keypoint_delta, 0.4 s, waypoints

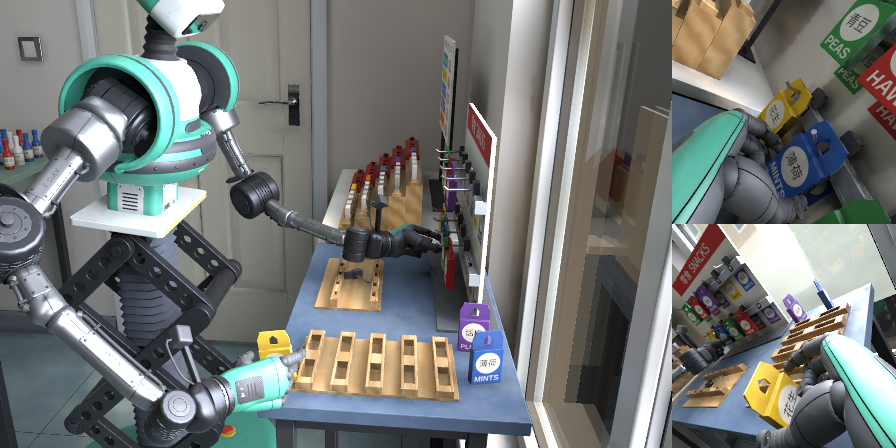R -97 530 868, 10 24 97, 99 -13 -7, 47, tips 15 4 125, 15 89 126, 6 44 74, -10 40 66, -21 39 60. L 245 516 1321, 97 23 -10, -10 -1 -99, 30, tips 15 -16 124, 15 -77 125, 6 -45 63, -10 -42 56, -22 -42 51. Base. Camera 583, 0 33 94, 100 0 0

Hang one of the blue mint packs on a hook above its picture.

R500501502509498499492500500t500508500i500493500m500500500r500500499l500500499 L499500500502501515499501485t500496500i501504499m500501501r500500501l500500500 B500500500
